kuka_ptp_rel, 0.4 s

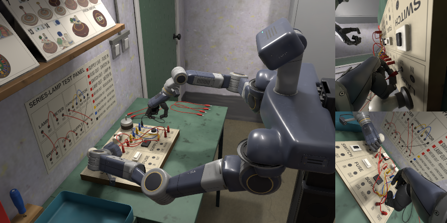R joints 61 80 -75 93 76 -69 7, 552 -262 159, 0 0 -100, 92 38 0, 10, tips 17 29 106, 18 65 108, 6 44 74, -10 40 66, -21 39 59. L joints 2 71 -63 20 119 -58 -146, 718 -42 62, 67 -40 -62, 51 86 0, 0, tips 18 -36 106, 19 -56 107, 7 -45 63, -10 -43 56, -22 -42 51. Torso joints 573. Base. Camera 115 840 874, 29 -82 -50, -95 -30 -5

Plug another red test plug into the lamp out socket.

R: GRIP(10.4)
L: PTP_REL {A1 0.93, A2 -0.68, A3 -0.14, A4 1.41, A5 -0.37, A6 0.27, A7 0.27}
